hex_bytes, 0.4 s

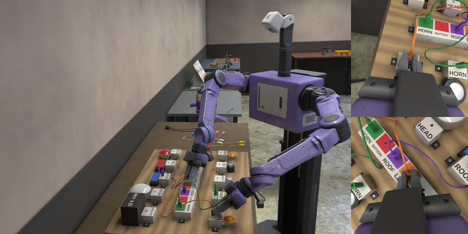R 25 680 1293, -39 80 -46, -76 1 65, 12. L 118 677 1055, -74 67 13, 18 1 98, 12. Base. Camera 749, -1 29 96, 100 4 0

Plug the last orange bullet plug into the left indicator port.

7ED8008117F17FC7F79CE7FE7F97FC8018007F4A91800800800
